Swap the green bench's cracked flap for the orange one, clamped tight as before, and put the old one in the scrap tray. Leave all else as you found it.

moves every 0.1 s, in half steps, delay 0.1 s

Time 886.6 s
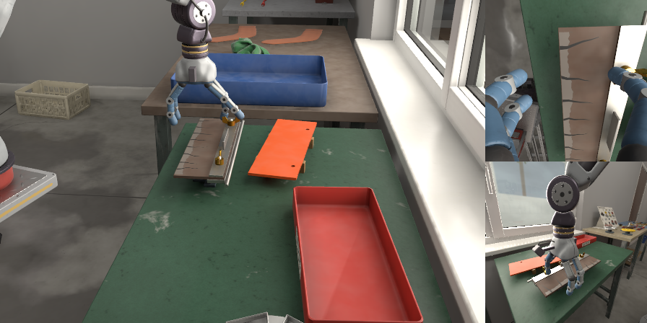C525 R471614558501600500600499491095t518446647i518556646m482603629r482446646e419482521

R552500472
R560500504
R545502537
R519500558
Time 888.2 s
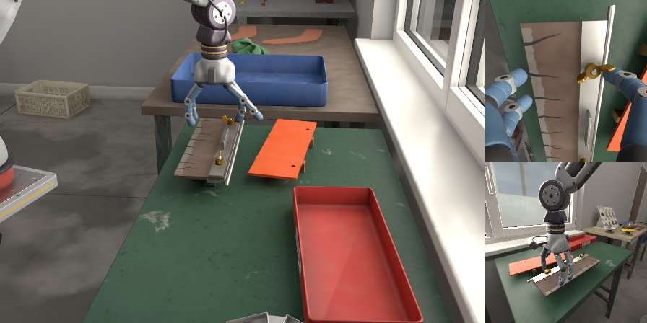C525 R483613558500600500600500491091t518446647i518553646m482603629r482446646e425486520

R446498524
R442500490
R460500457
R488500440
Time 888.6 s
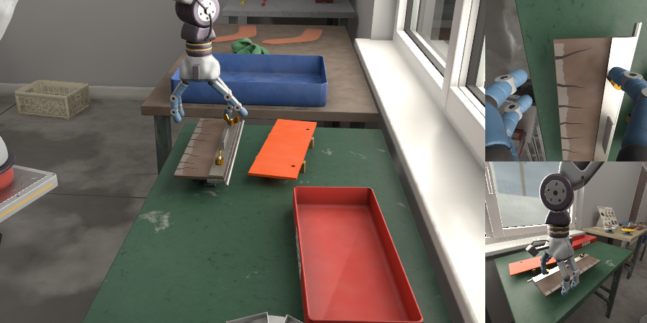C525 R472613561501600500600499491097t518446647i518558646m482603629r482446646e420483522

R524498446
R551500466
R559500503
R549500535
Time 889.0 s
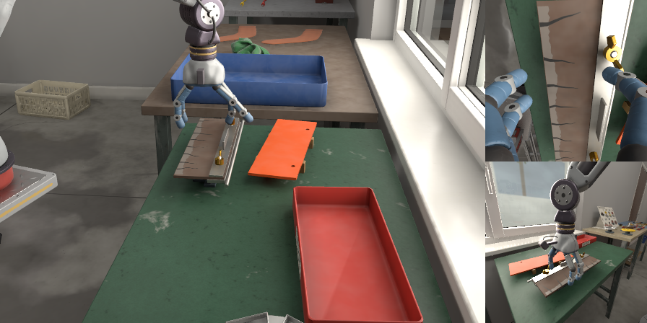C525 R478613552500600500600500491090t518446647i518551647m482603629r482446646e421482517

R518500555
R486500557
R455500538
R441500510
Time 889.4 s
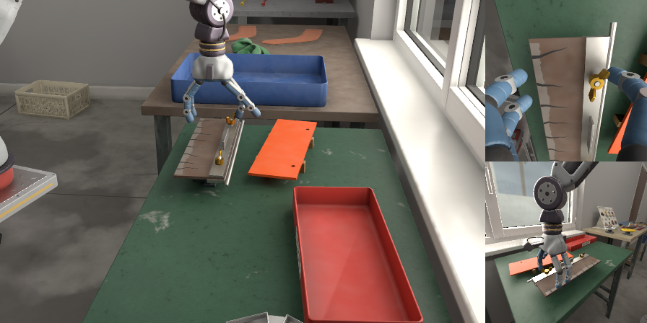C525 R480613562500600500600500491095t518446647i518556646m482603629r482446646e424486522

R450500474
R472500448
R508500448
R532500462
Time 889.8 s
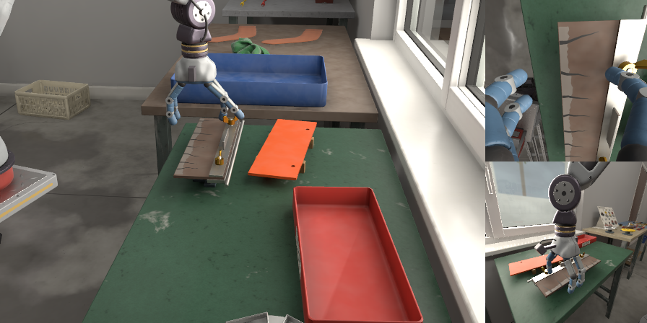C525 R471613556501600500600499491093t518446647i518555646m482603629r482446646e418482520

R532502479
hold
hold
hold
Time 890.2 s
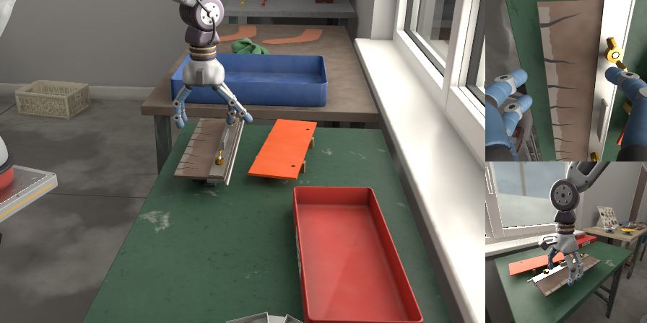C525 R476613552500600500600500491093t518446647i518554646m482603629r482446646e421482517

hold
R500480500
R500462497
R501460483
R501472463
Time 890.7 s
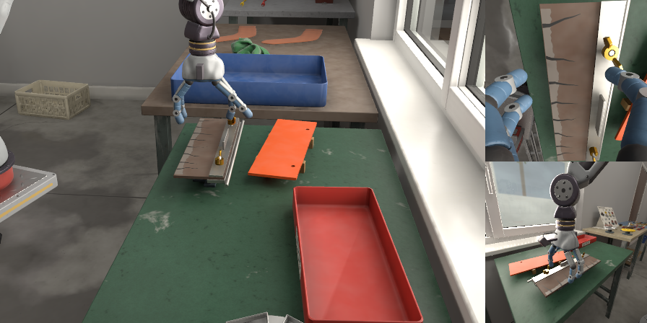C525 R476609552500600500600500491093t518446647i518554646m482603629r482446646e419480516

R502484436
R502490416
R504496404
R504498400
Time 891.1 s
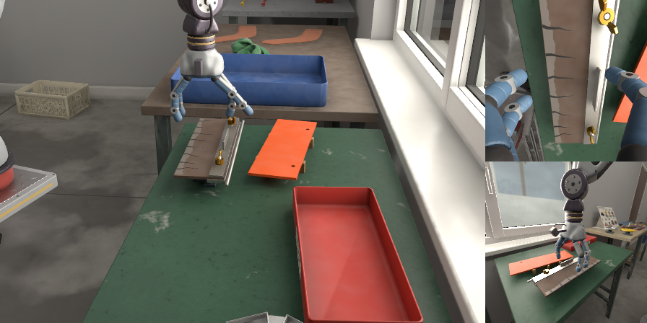C525 R476605540500600500600500491093t518446647i518554646m482603629r482446646e416477509

R503500398
R502500400
R504502404
R505504412
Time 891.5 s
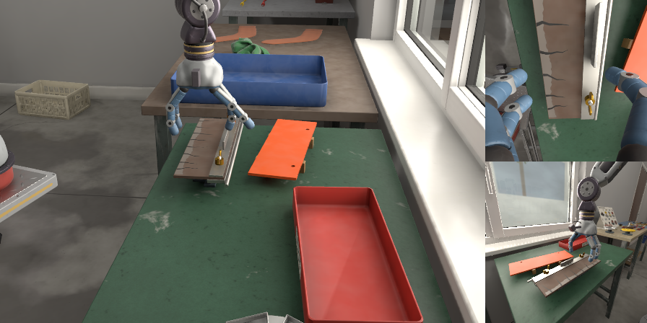C525 R477605519500600500600500491093t518446647i518554646m482603629r482446646e414474499

R501508433
R501512456
R500508477
R501504493
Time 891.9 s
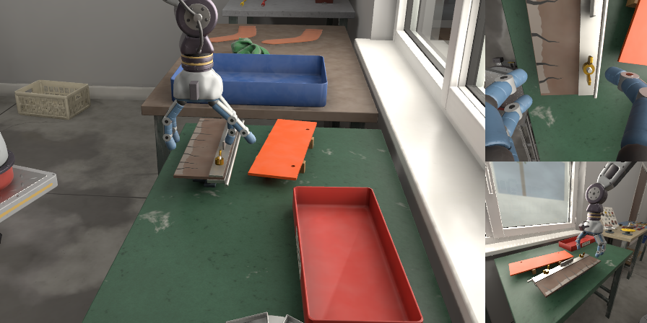C525 R477606504500600500600500491093t518446647i518554646m482603629r482446646e415473493

hold
hold
R500516500
R500532500
